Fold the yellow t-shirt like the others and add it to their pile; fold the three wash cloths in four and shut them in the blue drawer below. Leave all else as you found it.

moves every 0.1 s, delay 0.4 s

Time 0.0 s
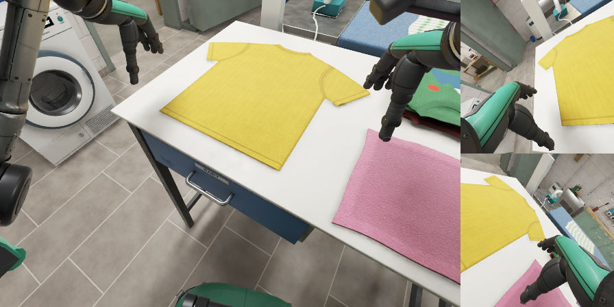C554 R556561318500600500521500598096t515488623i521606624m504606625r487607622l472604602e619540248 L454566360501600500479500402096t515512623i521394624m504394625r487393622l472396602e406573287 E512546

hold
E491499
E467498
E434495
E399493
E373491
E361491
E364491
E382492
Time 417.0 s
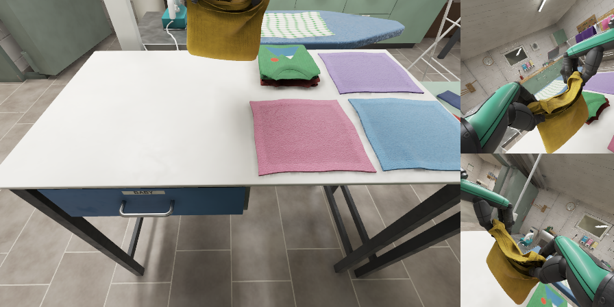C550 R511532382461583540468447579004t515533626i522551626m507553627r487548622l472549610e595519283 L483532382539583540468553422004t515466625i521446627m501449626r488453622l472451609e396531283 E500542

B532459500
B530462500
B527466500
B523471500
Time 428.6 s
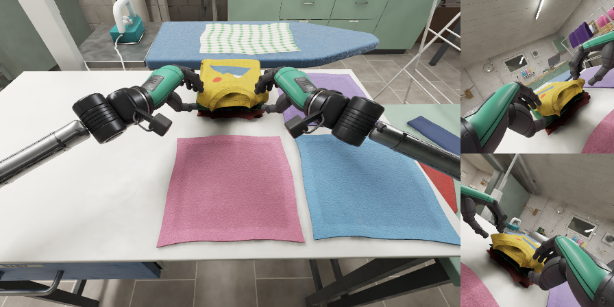C550 R519579359458575551472435571026t515526624i521568625m504568625r487568622l472570609e612563263 L480579359543575551471565429027t515474624i521432625m504432625r487432622l472430609e388568261 E500542

R502480500490501495500t500498500i500502500m500502500r500502500l500502500e499477512 L499479500490500505500t500502500i500498500m500498500r500498500l500498500
R501483500492501496500m500501500r500501500e498482510 L499483500492500504500r500499500
R500487500494500497500 L499488500494500502500
R500493499 L499494500497500501500
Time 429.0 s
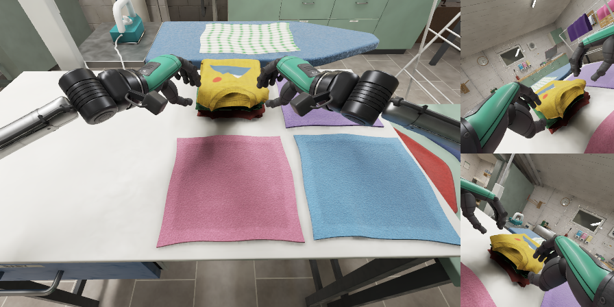C550 R520573358462582542469446578031t515524624i521570625m504570625r487571622l473572610e614554267 L478573359539582542469554422031t515476624i521430625m504430625r487429622l472428609e387560265 E500542

L500497499
hold
R500500500
L500500500t500500501
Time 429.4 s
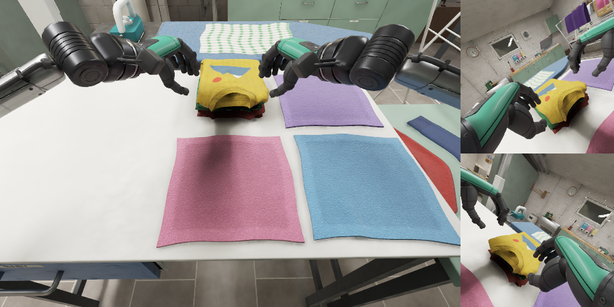C550 R521567358467589532466458584034t515522624i521572625m504572625r487572622l473574610e613547271 L478567358534589531466542416034t515478624i521428625m504428625r487428622l472426609e388554270 E500542

Lt515493501i501488501m500495502r500499500
Lt539476493i502467498m500478504r499488502l499496500
Lt550456478i504444484m500444495r498469500l495482497
Lt535442462i505448475m500431479r496442485l491466489
Lt502440456i503468479m500448474r496444477l491464482
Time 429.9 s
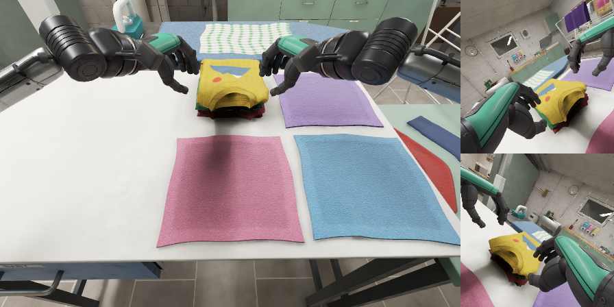C550 R521566358467589532466458584034t515522624i521572625m504572625r487572622l473574610e613547271 L478566358533589531466542416035t515478624i521428625m504428625r487428622l472426609e388554270 E500542

Lt491462470i502487489r498469483l494472481
Lt486482487i501493493m500491491r500490491l497486488
Lt491496499i501495495r500495494l498493493
Rt500499500m500501500r500501500l500501500 L500500500t495498500r499494494
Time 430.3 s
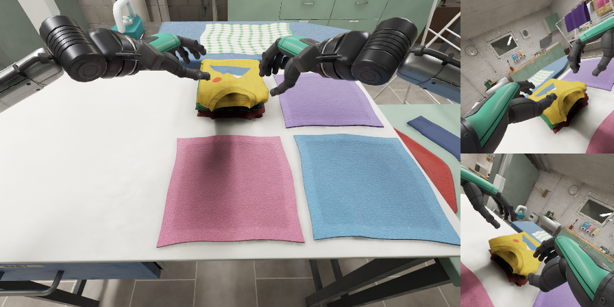C550 R521566358467589532466458584034t515522624i521572625m504572625r487572622l473574610e613547271 L478566358533589531466542416045t572425596i525368607m504362616r484380616l465399603e388554270 E500542

R501499500499501499500 L502501502500501501500
R503498501498501499500t501498500i500501500m500501500l500501500 L505503505
R505497502496502497500 L509505509501502503500
R507497503495503496500i500502500m500501500r500501500l500501500 L512508512502503504500
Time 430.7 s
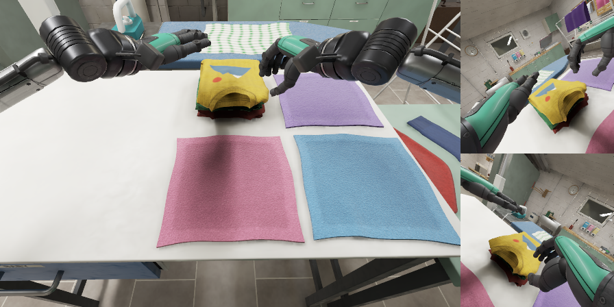C550 R521566358467589532466458584034t515522624i521572625m504572625r487572622l473574610e613547271 L478566358533589531466542416030t558397574i527358598m504347602r483359602l461379587e388554270 E500542

R508496502493504495500t500499500 L516510515502504505500
R510496503492504495500m500501500r500501500l500501500 L517512516502505505500
R511494503492504494500 L518513517502505505500
R512495503492504494500t500499500i500501500m500501500r500501500l500502500 L518513517503505505500e517501516
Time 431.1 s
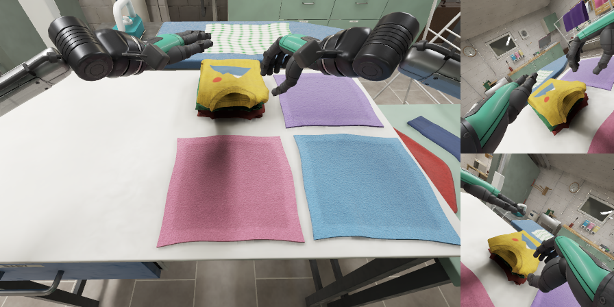C550 R522566358469590530467461586037t515521624i521572625m504573625r487573622l473575610e612546272 L480568360532589531464542417030t556396574i527357597m504346602r482355598l460377586e390555272 E500542

R512494504492504494500 L517514516503504505500e516501514
R511495504492504494500t500499500m500501500r500501500 L514515513503504504500
R509495503492503495500t500499500 L510514510502503503500
R508497502493503496500t500498500i500501500m500501500r500502500l500501500 L506514506
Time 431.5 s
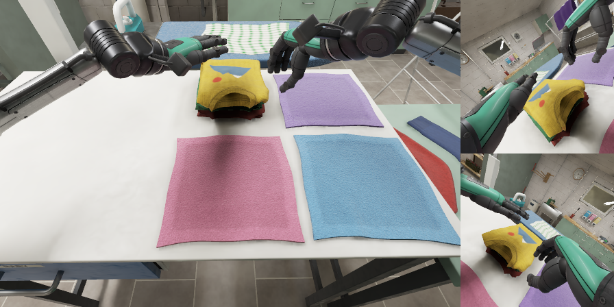C550 R526565359477595521469472591039t515520624i521574625m504574625r487574622l472576610e611543275 L486573367528591531455541421030t556396574i527357597m504346602r482355598l460377586e397557279 E500542

R506497502495502497500r500501500 L503514503
R504498501497501497500t500499500 L501515500
L500515499
L500516499
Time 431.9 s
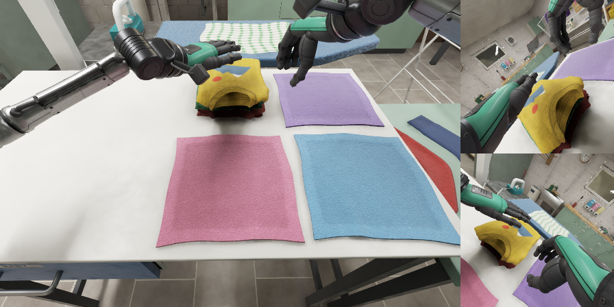C550 R532562360487599509473487595041t515519624i521575625m504575626r487575622l472577610e607540279 L492579373524591533448540425030t556396574i527357597m504346602r482355598l460377586e404558284 E500542

L500517500
L500516500
L500514500
L500512500
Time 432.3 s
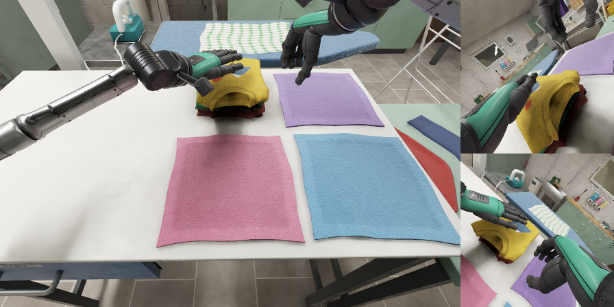C550 R533562360490599506474492596042t515518624i521576625m504575626r487576622l472578610e607539280 L493585373524591533448541425030t556396574i527357597m504346602r482355598l460377586e405560283 E500542

L500509500
L500506500
L500503500
hold
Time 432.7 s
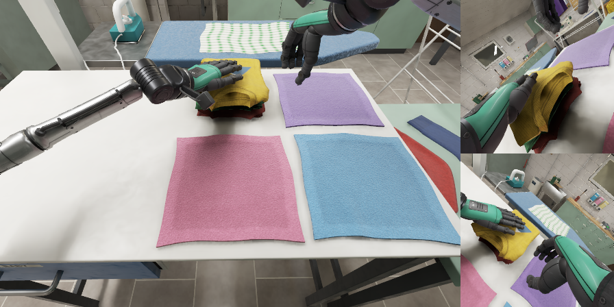C550 R533562360490599506474492596043t515518624i521576625m504575626r487576622l472578610e607539280 L493591373524591533448541425030t556396574i527357597m504346602r482355598l460377586e405563282 E500542

hold
hold
hold
L499499499
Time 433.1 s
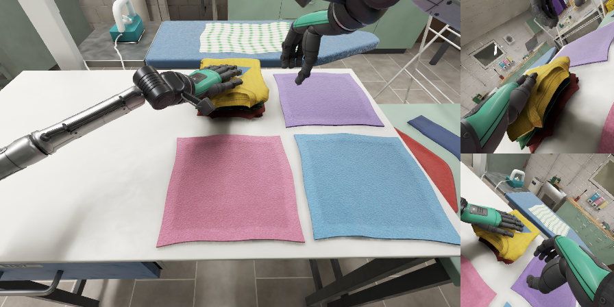C550 R533562360490599506474492596043t515518624i521576625m504575626r487576622l472578610e607539280 L493594373524591533448541425030t556396574i527357597m504346602r482355598l460377586e405564282 E500542

L498495499
L498491498
L497485496
L495480494
L493475493
L493474493e490486499
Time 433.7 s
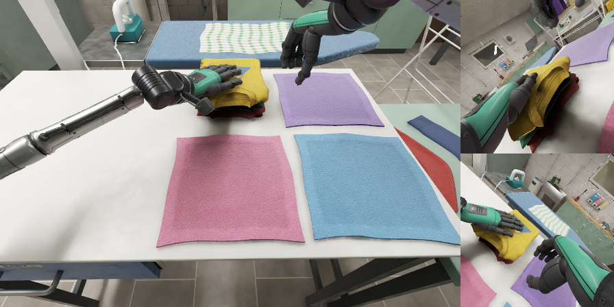C550 R533562360490599506474492596043t515518624i521576625m504575626r487576622l472578610e607539280 L493593373524591533448541425030t556396574i527357597m504346602r482355598l460377586e405564282 E500542

L494474493
L494477494
L496483495
L497488496
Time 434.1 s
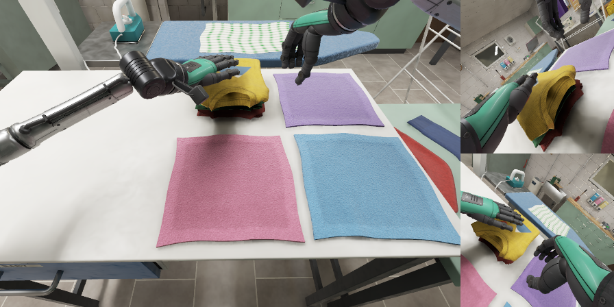C550 R533562360490599506474492596043t515518624i521576625m504575626r487576622l472578610e607539280 L490585370524591533448541425030t556396574i527357597m504346602r482355598l460377586e402561281 E500542

L498493498
hold
hold
hold
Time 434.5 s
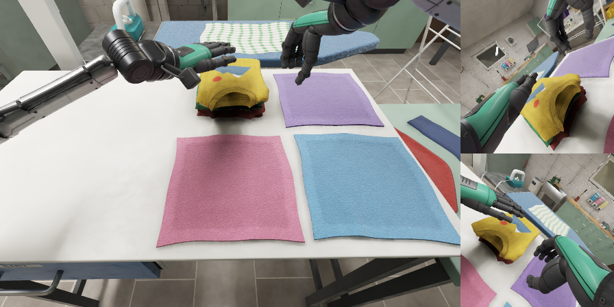C550 R533562360490599506474492596043t515518624i521576625m504575626r487576622l472578610e607539280 L488577368524591533448541425030t556396574i527357597m504346602r482355598l460377586e399557281 E500542

B497500500
B487501500
B473502499
B459502498
B447503498
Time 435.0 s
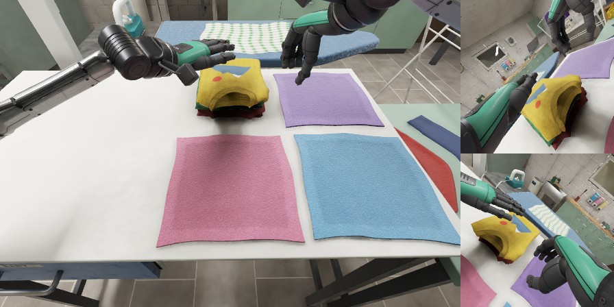C550 R533562360490599506474492596043t515518624i521576625m504575626r487576622l472578610e607539280 L488575368524591533448541425030t556396574i527357597m504346602r482355598l460377586e399556280 E500542

B439503499
B436504499
B437503498
B441504498
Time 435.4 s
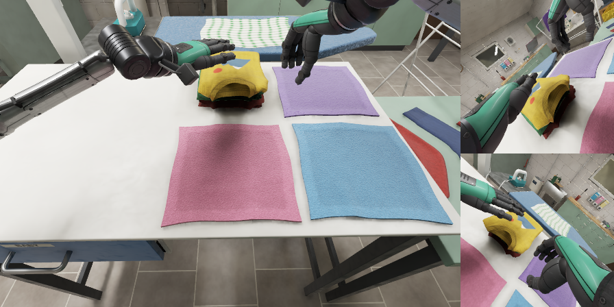C550 R533562360490599505474492596043t515518624i521576625m504575626r487576622l472578610e607539281 L488576368524592533448540425030t556396574i527357597m504346602r482355598l460377586e399556282 E500542

B449503498
B459502499
B472501499
B486501500
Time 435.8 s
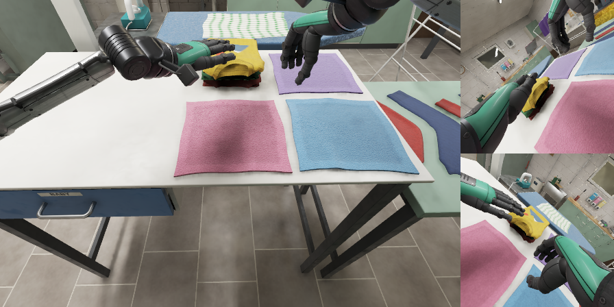C550 R533562361490599506474491596043t515518624i521576625m504575626r487576622l472578610e607539283 L488575368524591533448541425030t556396574i527357597m504346602r482355598l460377586e399556284 E500542

hold
hold
hold
hold
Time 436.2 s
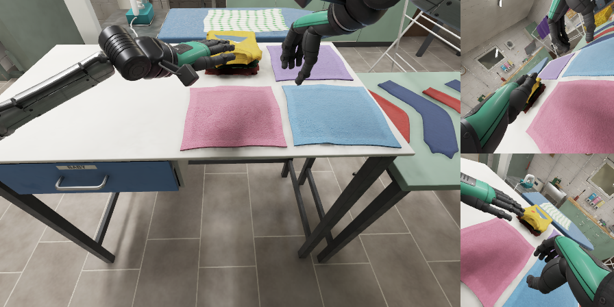C550 R533561361490599507474491596043t515518624i521576625m504575626r487576622l472578610e607539282 L488575368524591534448541425030t556396574i527357597m504346602r482355598l460377586e399556282 E500542

hold
hold
hold
hold
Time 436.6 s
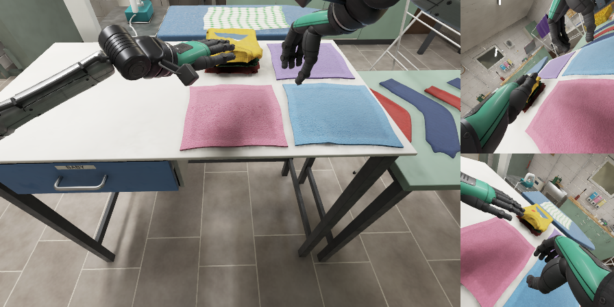C550 R533562360490599506474492596043t515518624i521576625m504575626r487576622l472578610e607539279 L488576368524591533448540425030t556396574i527357597m504346602r482355598l460377586e399556280 E500542

hold
hold
Li500502502
Lt502501501i499514511m500507506r501502502
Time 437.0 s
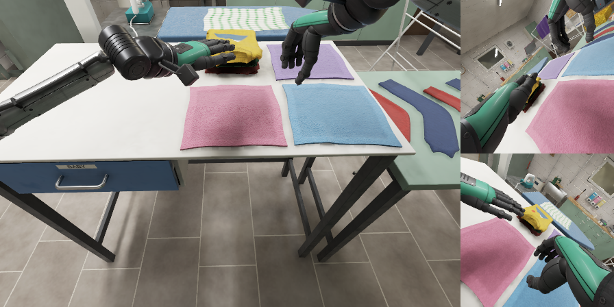C550 R533562360490599506474491596043t515518624i521576625m504575626r487576622l472578610e607539280 L488575368524591533448541425030t556396574i527357597m504346602r482355598l460377586e399556280 E500542

Lt505504502i497537516m501529517r502517512l501505505
Lt506505503i497550507m501551514r503542516l504524513
Lt503504504i498543496m501554502r503552508l507542509
Lt505505503i499523494m500535495r502544494l506542498
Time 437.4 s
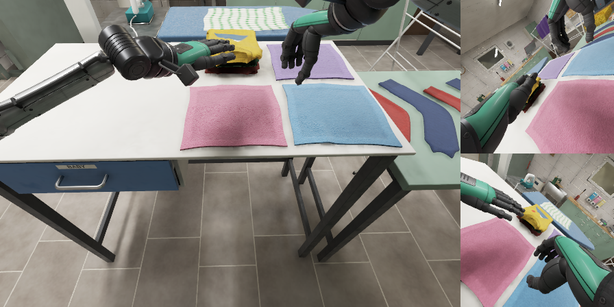C550 R533562361490599506474491596043t515518624i521576625m504575626r487576622l472578610e607539280 L488575368524591533448541425029t556396574i527358599m504347602r482355598l460377586e399556280 E500542

Li499509497r502524492l504527493
Li500504498m500507497
Ll501504499
Lt501501501i500500501r500501500
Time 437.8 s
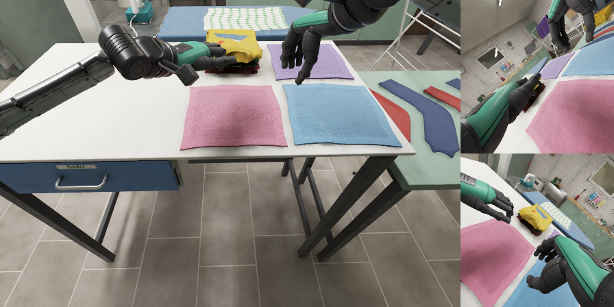C550 R533562360490599506474492596043t515518624i521576625m504575626r487576622l472578610e607539280 L488575368524591533448541425000t562402579i523416607m505409614r486412610l467420596e399556280 E500542

Lt510516511i499496509m500498502r500500501
Lt509547530i498487518m500492508r500495507l500497504
Lt485576542i498475515m499486511r500484513l502486512
Lt443589531i499482508m499486509r500478513l502470511
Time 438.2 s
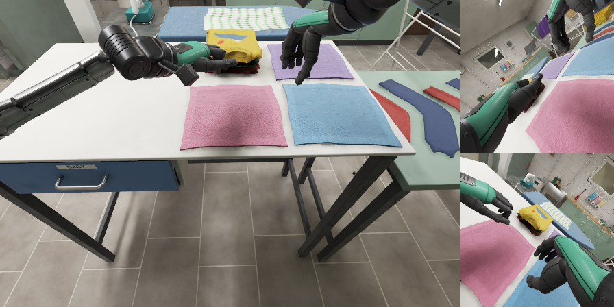C550 R533562360490599506474492596043t515518624i521576625m504575626r487576622l472578610e607539280 L488575368524591533448541425000t565404579i523420605m505416611r487421606l469431592e399556280 E500542

Lt448562515m499487506r501482507l503473505
Lt467532500l502482498
Lt490512497r500495500
Lt493505498
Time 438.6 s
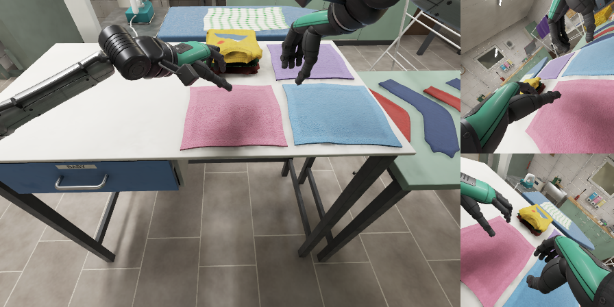C550 R533562360490599506474492596043t515518624i521576625m504575626r487576622l472578610e607539280 L488575368524591533448541425049t565464618i521397624m504404621r487409617l469420602e399556280 E500542

L498500499t495500500i500502501m500502500r500501500l501501501
L493499498500499500500r500502500
L486499496501498499500t499496501i500504501m500504500r500504500l500503502
L476499494502497499500t500492502i500501500m501500500l500502501
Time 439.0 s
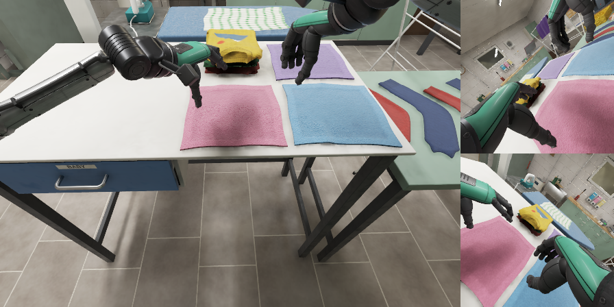C550 R533562360490599506474492596043t515518624i521576625m504575626r487576622l472578610e607539280 L488575368524591533448541425096t520511624i521395624m504394626r488394621l471396602e399556280 E500542

L467499491502496499500t500497501i500498500m500501500
L460498489503495499500t500498500i500499499m500504500r500503500l500502501
L455498487503494499500t500497499r500505500l500501500
L451499486503494498500i500504500m500504500
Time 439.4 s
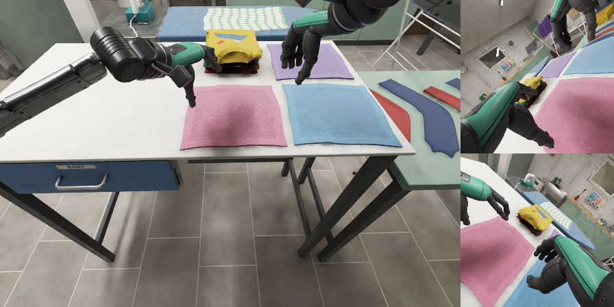C550 R533562360490599506474492596043t515518624i521576625m504575626r487576622l472578610e606539280 L484575367524591534450542424095t515509624i521400626m504397626r488397621l472398604e396556278 E500542

L450499485503494498500t499496500i500504500m500504500r500505500l500503502
L450499484503493498500i500504500m500505500l500504503
L453499484504493499500t500495500i500504500m500505500r500505500l501506503
L457500484504493499500i500504500m500505500l501502501
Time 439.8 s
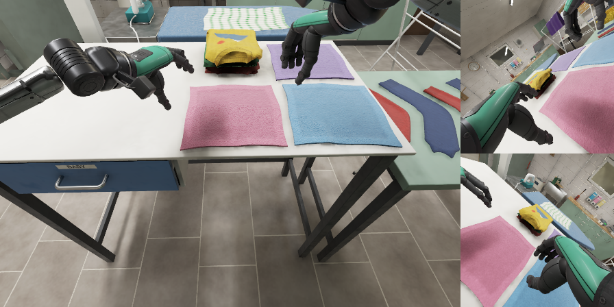C550 R533562360490599506474492596043t515518624i521576625m504575626r487576622l472578610e607539280 L467575363522589540456546423088t516503624i521401626m504400625r488402621l472401605e386554267 E500542

L462500484504494499500t500496500i500504500m500505500r500505500l500504502
L466500483503494499500t500497500i500504500m500505500
L467502483503493499500t500495500i500504500m500505500r500505500l500504501
L468503481504493498500i500504500m500504500l500503501
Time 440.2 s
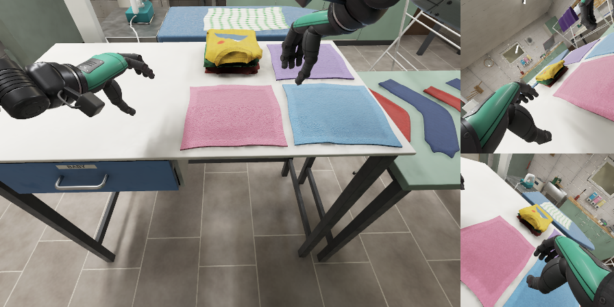C550 R533562360490599506474492596043t515518624i521576625m504575626r487576622l472578610e607539280 L447574357521586547465551422078t515499624i521406626m504406625r488407621l473406607e376548250 E500542

L468504480505493498500t500495500i500504500m500505500r500504500l500504501
L468506478505493499500i500504500
L470507477505493499500t500492500i500503500r500505500l500505500
L471508477505493498500t500499500i500501500m500501500r500501500l500501500
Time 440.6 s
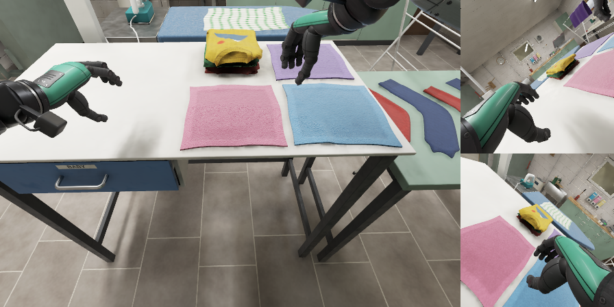C550 R533562360490599506474492596043t515518624i521576625m504575626r487576622l472578610e607539280 L430575349517582554475557422066t515493624i521412626m504413625r488413621l472410609e371534233 E500542

L474509477505493498500t500496500i500504500m500505500r500505500l500503499
L478510476505494499500i500504500l500504500e504501472
L482510476505494500500t500496500i500505500m500505500r500505500e504501473
L488511476505495499500t500496500i500505500m500504500r500504500l500504500
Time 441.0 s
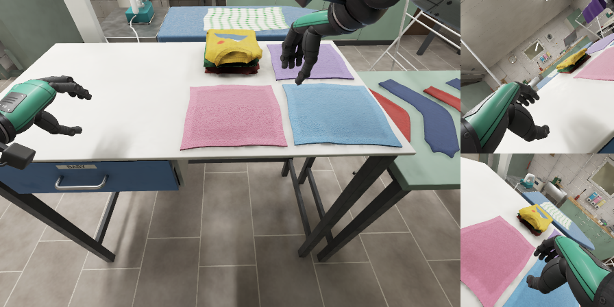C550 R533562360490599506474492596043t515518624i521576625m504575626r487576622l472578610e607539280 L419577341513579560483562423057t515488624i521416626m504416626r488417621l472416610e371527223 E500542

L493513475504495499500t500496500i500505500m500505500r500504500l500504500
L497515474504496500500t500499500i500501500m500501500
L499517473504496500500t500490498i500506499m500503499r500504500l500504500
L500521472505496500500t500497500i500504500m500503500l500503500
